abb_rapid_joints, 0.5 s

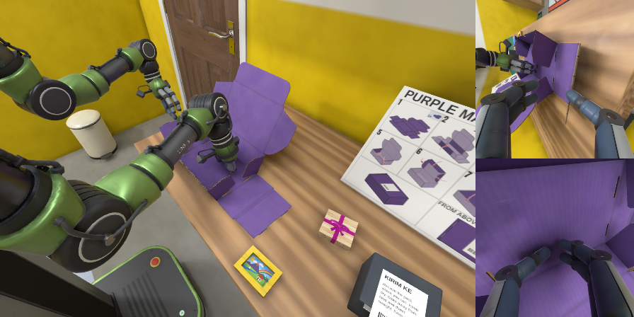R joints -25 7 87 -19 -94 -58, 518 -18 845, 20 38 -90, 5 92 40, 13, tips 0 -16 145, 12 14 147, -12 14 147. L joints 24 9 88 16 -102 -111, 493 253 909, 1 -83 -55, 0 55 -83, 41, tips 0 26 145, 12 -33 147, -12 -33 146. Torso joints 716. Base. Camera 247 -448 1371, 42 56 -71, 78 -63 -3
T_ROB_R: MoveAbsJ [-24.9,6.9,87.1,-18.9,-94.0,-57.7], vmax, fine, tool0;
T_ROB_R: g_MoveTo 12.7;
T_ROB_R: Set_thumb [0.0,-15.6,145.2];
T_ROB_R: Set_index [11.5,14.3,146.8];
T_ROB_R: Set_middle [-11.5,13.9,146.7];
T_ROB_L: MoveAbsJ [23.8,8.8,87.6,15.7,-101.8,-111.1], vmax, fine, tool0;
T_ROB_L: g_MoveTo 41.4;
T_ROB_L: Set_thumb [0.0,25.7,144.6];
T_ROB_L: Set_index [11.5,-32.7,146.5];
T_ROB_L: Set_middle [-11.5,-32.9,146.2];
Set_torso [716.3];
Set_base [0.0,0.0,0.0];

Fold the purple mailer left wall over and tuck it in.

T_ROB_R: MoveAbsJ [-24.8,7.0,85.0,-18.3,-92.3,-57.4], vmax, fine, tool0;
T_ROB_R: g_MoveTo 35.3;
T_ROB_R: Set_thumb [0.0,-37.9,149.9];
T_ROB_R: Set_index [11.5,13.6,146.3];
T_ROB_R: Set_middle [-11.5,13.6,146.1];
T_ROB_L: MoveAbsJ [8.3,4.5,100.8,-4.5,-104.1,-99.1], vmax, fine, tool0;
T_ROB_L: g_MoveTo 54.4;
T_ROB_L: Set_thumb [0.0,39.4,146.7];
T_ROB_L: Set_index [11.5,-32.8,146.5];
T_ROB_L: Set_middle [-11.5,-33.0,146.2];
Set_torso [714.8];
Set_base [0.0,0.1,0.0];
